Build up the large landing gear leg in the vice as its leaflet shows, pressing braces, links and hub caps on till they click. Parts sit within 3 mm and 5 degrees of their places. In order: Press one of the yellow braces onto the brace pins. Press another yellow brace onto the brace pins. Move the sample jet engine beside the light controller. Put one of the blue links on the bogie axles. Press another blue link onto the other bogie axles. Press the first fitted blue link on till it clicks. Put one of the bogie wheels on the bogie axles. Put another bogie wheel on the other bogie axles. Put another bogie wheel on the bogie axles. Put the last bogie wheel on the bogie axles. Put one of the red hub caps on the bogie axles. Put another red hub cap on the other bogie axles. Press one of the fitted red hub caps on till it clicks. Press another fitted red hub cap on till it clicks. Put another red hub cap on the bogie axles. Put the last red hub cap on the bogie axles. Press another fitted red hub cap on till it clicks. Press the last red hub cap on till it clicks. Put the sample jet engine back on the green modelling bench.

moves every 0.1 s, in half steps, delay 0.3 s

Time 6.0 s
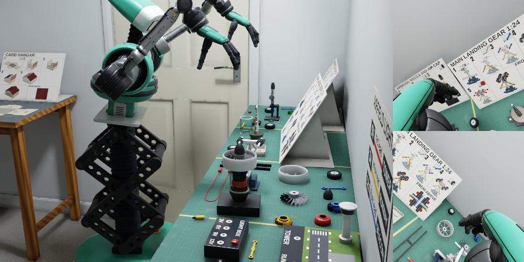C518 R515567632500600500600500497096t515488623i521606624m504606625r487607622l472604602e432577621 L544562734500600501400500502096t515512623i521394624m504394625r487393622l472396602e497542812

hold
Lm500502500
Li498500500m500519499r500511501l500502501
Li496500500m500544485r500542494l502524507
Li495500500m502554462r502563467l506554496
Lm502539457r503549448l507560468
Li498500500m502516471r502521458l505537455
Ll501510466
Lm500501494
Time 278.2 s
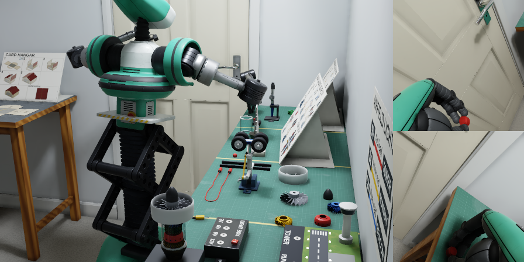C518 R565656832501600500537500593007t514534625i524559626m506553624r490541561l479540555e555610724 L446607872500600500430501428008t514465625i524441626m506444625r490458557l479459552e350586837

R498412499 L502484501
R492392494 L503478500
R481396488500498500500 L503480500
R469400481500494503500i499494498l500500499 L503480500
R460404473499492502500t502506498 L503480500
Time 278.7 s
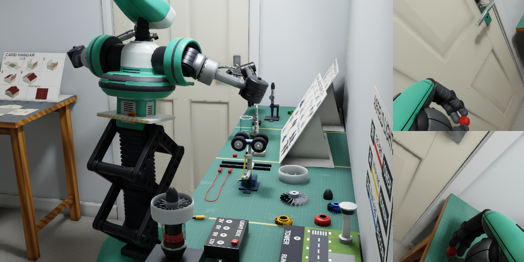C518 R564644832501600500537499593007t514534625i524559626m506553624r490541561l479540555e556607724 L447605872500600501430501428008t514465625i524441626m506444625r490458557l479459552e351585838

R457406471499492502500t502507498m500499500r499501498l500501499 L501480498
R457408471499492502500t502508498i499494498l500501498 L500480500
R457408471499492502500i499493498r500501498 L502480501
R454408471499492502500e508468509 L503480500
R454408471499492502500 L503480500
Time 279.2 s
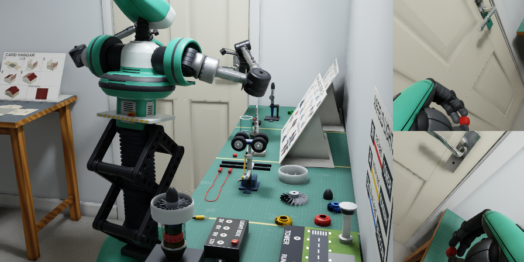C518 R555618825501600501532499595007t514534624i524559626m506552624r490542559l478541554e559600722 L447599872500600501430501428008t514465625i524441626m506444625r490458557l479459552e353585839

R458412472499494502500 L502482501500502500500
R475444483499496502500 L502488501
R491480495
hold
hold
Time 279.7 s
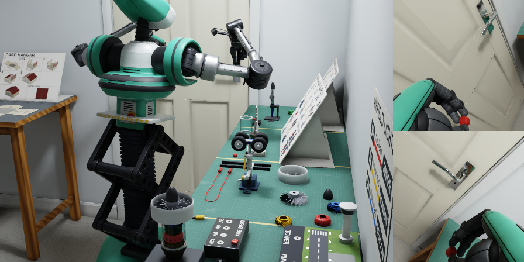C518 R544595818500600501526499596006t514534624i524559626m506552624r490542558l478541553e561592725 L448595872500600500430500429008t514465625i524441626m506444625r490458557l479459552e355584841

hold
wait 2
L499500502
hold
L500500500
hold
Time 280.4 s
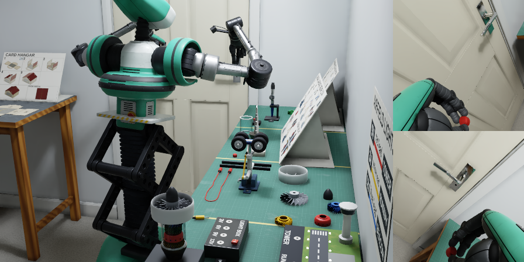C518 R543594818500600500526500597006t514534624i524559626m506552624r490542558l478541553e561592726 L448594872500600500430500429008t514465625i524441626m506444625r490458557l479459552e355584841

B500500499
B497498493
Rt503506499r500500499l500500499 B491495482
B484491470
B478488458
Rt502506498 B473485447
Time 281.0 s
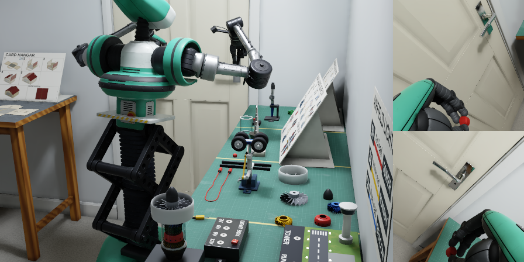C518 R544595816500600500527500596006t514534624i524559626m506552624r490542558l478541553e561592724 L450595872500600500429500430008t514465625i524441626m506444625r490458557l479459552e356584841

R499498494t501504499i499494498m501501501r500500501l501500501 B468483437
Rr500500502l501500502 B465481431
B462480426
Rt502505499i498495498r500500502 B461480423
Lt503492498 B460480423
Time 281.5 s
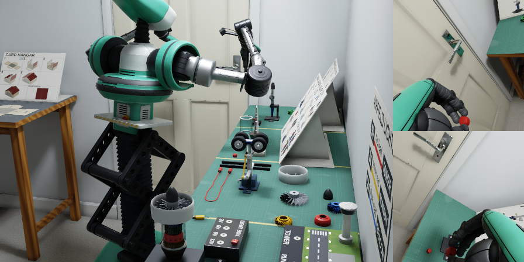C518 R556595777500600500545500589007t515534625i525558626m506552624r490542558l478541552e556592689 L473595850500600500417500445008t514465625i524441626m506444625r490458557l479459552e374584839

B462480426
B465481431
B468483437
Rt501506498l500499501 B472485446
B478488457
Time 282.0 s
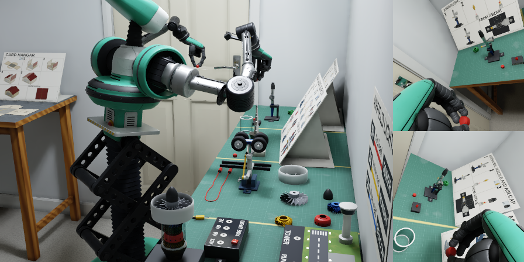C518 R558594719500600500568500573008t515533625i524559626m507553625r490542560l479541554e534592634 L500594812500600500405500470008t515466625i524441626m506444625r490458557l479459552e401584829

B485491469
Ri499494498m500500499 B491495482
B496497492
B498495490
B496489479
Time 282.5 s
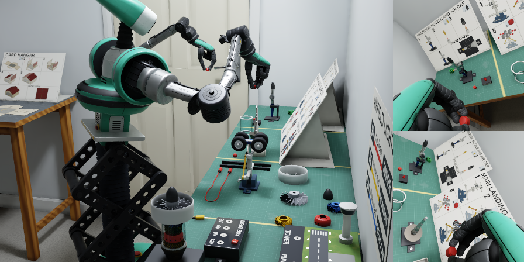C518 R552594685500600501579500561007t515534624i524559626m507553625r490542560l479540555e512592603 L509594786501600501401501486008t515466625i524441626m506444625r490458557l479459552e417584818

B492482466
B489476455
Rt502506499r500500499l500501499 B487471445
B485467436
B483463429
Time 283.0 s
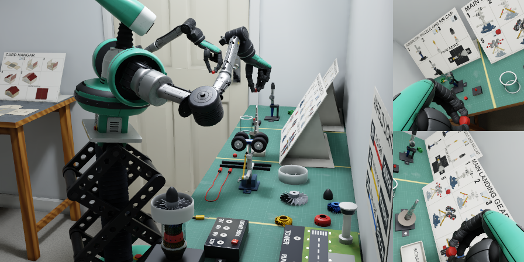C518 R552594669500600500584500554007t515534624i524559626m507553624r490542560l479540555e505592591 L517595773500600500400500494008t515466625i524441626m506444625r490458557l479459552e425584813

B482461425
Lt501492498i499506498 B481461423
B481461424
B482462427
B483465432
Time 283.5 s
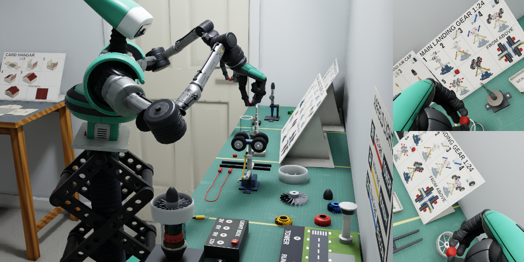C518 R540595614500600500595500532007t515534625i524559626m507553624r490542559l478541554e477592553 L533595724500600500402500519008t515466625i524441626m506444625r490458557l479459552e453584787

B485469439
B488473448
B491479459
B494485472
Rm500501501 B497492485
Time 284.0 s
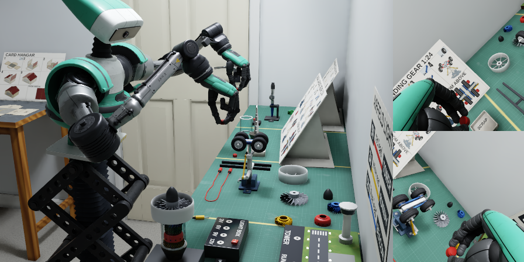C518 R514594566500600501600500507007t515534625i524559626m507553624r490542559l478541554e437592522 L535594674500600500410500543008t514466625i524441626m506444625r490458557l479459552e475584754

hold
hold
Rm500499499
hold
hold
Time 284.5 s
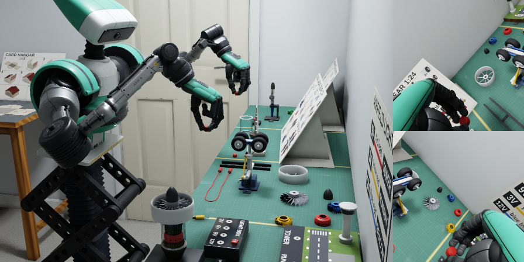C518 R505594553500600500600500500008t515534625i524559626m507553625r490542559l478541554e421592513 L534594660501600500413500550008t514466625i524441626m506444625r490458557l479459552e481584741

hold
hold
hold
R508508503504500498500 L505500491488494509500
R515516507510500497500 L508502481478490518500
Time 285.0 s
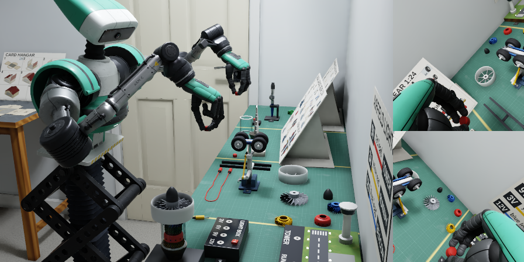C518 R505594553500600500600500500007t515534625i524558626m507553624r490542559l478541554e422592513 L534594660500600500413500550008t514466625i524441626m506444625r490458557l479459552e480584741

R518520509510500497500 L510502475474488520500
R518520509510500497500m500500501 L510504475474486520500
R517520511511500496500 L509504476474486520500
R515518510511500496500 L509502476474486520500
R517520508510500497500 L507502478474486520500
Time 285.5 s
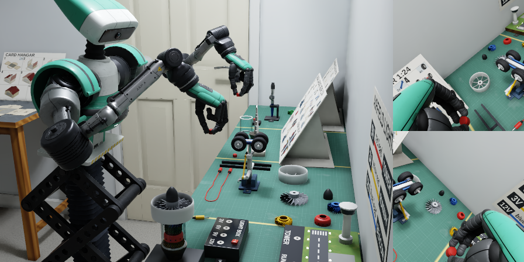C518 R509598555501600506600499500007t515534625i524558626m507553624r490542559l478541554e422594514 L536595655489598484410497543008t514466625i524441626m506444625r490458557l479459552e481585740

R518520509510500497500 L509504476473486522500
R518520509512500497500 L509506476473488522500
R517518508511500496500 L509506476472488519500
R517520508510500497500 L507506478472486519500
R515520510510500497500 L507506478474486520500
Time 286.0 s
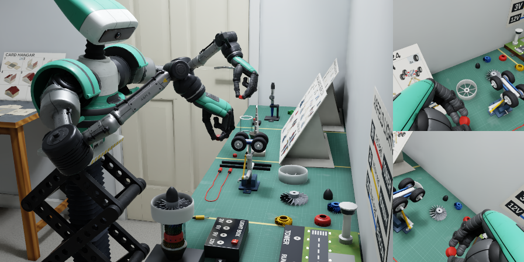C518 R514603558504599516600496500007t515534625i524559626m507553625r490542559l478541554e422597514 L537596648474587459406488533008t514466625i524441626m506444625r490458557l479459552e483589738

R517520511511500496500 L507510478474486520500
R518520509511500496500 L506516479474486520500
R517520508510500497500 L505522481474488520500
R517520508510500497500 L505528484474488520500e487516507
R518520509511500496500 L504536485473486522500e483516512
